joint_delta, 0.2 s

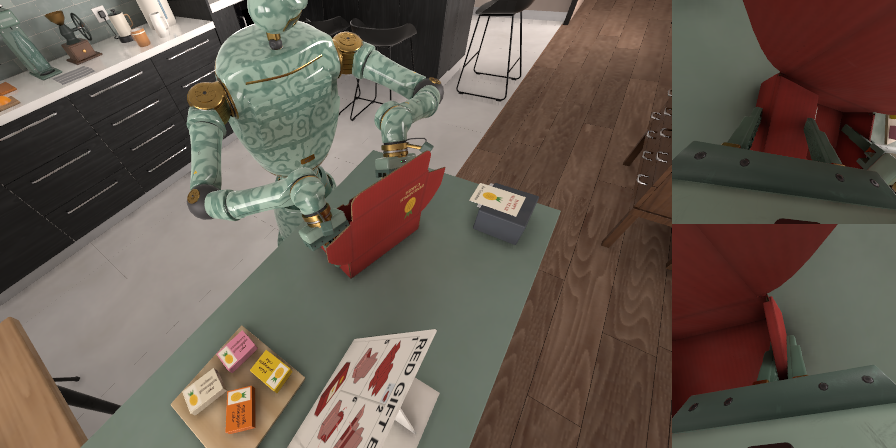R joints 78 30 -61 92 81 -104 -101, 649 -156 30, 45 4 -89, 9 -100 0, 9. L joints 84 28 -67 101 82 -94 -74, 618 60 79, 49 -27 -83, 10 -93 37, 59. Torso joints 210. Base. Camera 1055 -320 674, -60 26 -76, 52 85 -12

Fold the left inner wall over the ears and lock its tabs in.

R497499499498495506498498 L542452449456532410530497
